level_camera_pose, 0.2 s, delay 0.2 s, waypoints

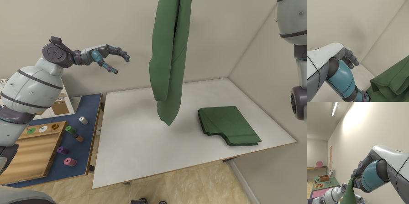R 76 -64 393, -78 57 -25, -61 -63 48, 0, tips 21 45 154, 35 61 155, 5 60 153. L -161 255 467, 87 38 -32, -39 14 -91, 86, tips 21 -5 153, 30 -111 154, 6 -111 155. Base. Camera 661, 0 76 65, 100 0 0
R519484348422557475439437548000t500500500i500500500m500500500 L460564367587538468461514409086t500500500i500500500m500500500 B500500500

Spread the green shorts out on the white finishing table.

R519484347424557469435437542001t503530488i493482492m501495497 L462565369587533464459508409085m500499500
